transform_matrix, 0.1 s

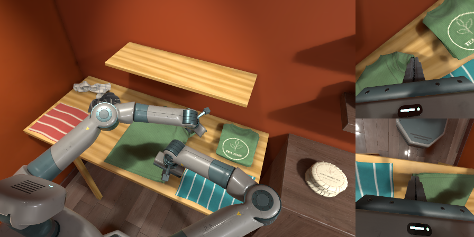R 465 -152 39, 0 20 -98, 0 98 20, 2. L 771 -201 83, 53 -4 -85, -39 -90 -20, 2. Base. Camera 43 -395 983, 62 27 -74, 41 -91 2
right matrix: -1.000 -0.005 -0.001 0.465 -0.005 0.980 0.201 -0.152 0.000 0.201 -0.980 0.039; gripper: 0.002
left matrix: 0.753 -0.390 0.530 0.771 -0.436 -0.899 -0.042 -0.201 0.492 -0.199 -0.847 0.083; gripper: 0.002
base: 0.000 0.000 0.000

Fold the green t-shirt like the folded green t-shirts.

right matrix: -1.000 -0.004 -0.001 0.464 -0.004 0.978 0.209 -0.154 0.000 0.209 -0.978 0.036; gripper: 0.000
left matrix: 0.742 -0.413 0.528 0.771 -0.458 -0.887 -0.049 -0.206 0.489 -0.206 -0.848 0.077; gripper: 0.000
